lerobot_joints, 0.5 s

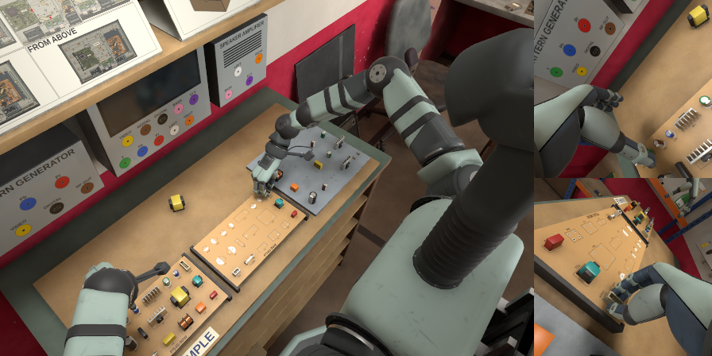R joints 110 30 25 85 -6 -39 -99, 502 -161 44, -6 5 -100, 5 100 5, 8, tips 13 27 104, 20 47 106, 5 48 105, -8 36 47. L joints 137 57 35 116 45 14 -39, 508 301 156, 0 0 -100, -100 0 0, 81, tips 13 10 103, 18 -89 104, 3 -89 105, -11 -90 102. Torso joints 708. Base. Camera 93 338 904, 40 -49 -78, -75 -66 3
{"right_j1.pos": 109.6, "right_j2.pos": 30.2, "right_j3.pos": 24.9, "right_j4.pos": 84.9, "right_j5.pos": -5.7, "right_j6.pos": -39.2, "right_j7.pos": -99.3, "right_grip.pos": 10, "right_thumb_x.pos": 12.8, "right_thumb_y.pos": 27.3, "right_thumb_z.pos": 104.2, "right_index_x.pos": 20.2, "right_index_y.pos": 47.4, "right_index_z.pos": 105.6, "right_middle_x.pos": 5.4, "right_middle_y.pos": 48.1, "right_middle_z.pos": 105.3, "right_ring_x.pos": -8.4, "right_ring_y.pos": 35.8, "right_ring_z.pos": 46.6, "left_j1.pos": 136.7, "left_j2.pos": 56.9, "left_j3.pos": 35.1, "left_j4.pos": 116.3, "left_j5.pos": 44.6, "left_j6.pos": 14.0, "left_j7.pos": -39.1, "left_grip.pos": 100, "left_thumb_x.pos": 12.6, "left_thumb_y.pos": 10.3, "left_thumb_z.pos": 103.3, "left_index_x.pos": 17.8, "left_index_y.pos": -89.0, "left_index_z.pos": 104.3, "left_middle_x.pos": 3.4, "left_middle_y.pos": -89.5, "left_middle_z.pos": 105.3, "left_ring_x.pos": -10.6, "left_ring_y.pos": -90.1, "left_ring_z.pos": 102.1, "t1.pos": 708.3, "forward.pos": 0.0, "left.pos": 0.0, "turn_left.pos": 0.0}

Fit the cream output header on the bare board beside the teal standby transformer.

{"right_j1.pos": 109.7, "right_j2.pos": 30.3, "right_j3.pos": 24.9, "right_j4.pos": 85.0, "right_j5.pos": -5.6, "right_j6.pos": -39.1, "right_j7.pos": -99.3, "right_grip.pos": 22, "right_thumb_x.pos": 12.7, "right_thumb_y.pos": 21.4, "right_thumb_z.pos": 104.0, "right_index_x.pos": 20.0, "right_index_y.pos": 53.5, "right_index_z.pos": 105.7, "right_middle_x.pos": 5.3, "right_middle_y.pos": 54.3, "right_middle_z.pos": 105.3, "right_ring_x.pos": -8.4, "right_ring_y.pos": 35.8, "right_ring_z.pos": 46.6, "left_j1.pos": 136.7, "left_j2.pos": 56.9, "left_j3.pos": 35.0, "left_j4.pos": 116.3, "left_j5.pos": 44.6, "left_j6.pos": 14.0, "left_j7.pos": -39.1, "left_grip.pos": 100, "left_thumb_x.pos": 12.6, "left_thumb_y.pos": 10.3, "left_thumb_z.pos": 103.3, "left_index_x.pos": 17.8, "left_index_y.pos": -89.0, "left_index_z.pos": 104.3, "left_middle_x.pos": 3.4, "left_middle_y.pos": -89.5, "left_middle_z.pos": 105.3, "left_ring_x.pos": -10.6, "left_ring_y.pos": -90.1, "left_ring_z.pos": 102.1, "t1.pos": 708.3, "forward.pos": -0.2, "left.pos": 0.0, "turn_left.pos": 0.0}
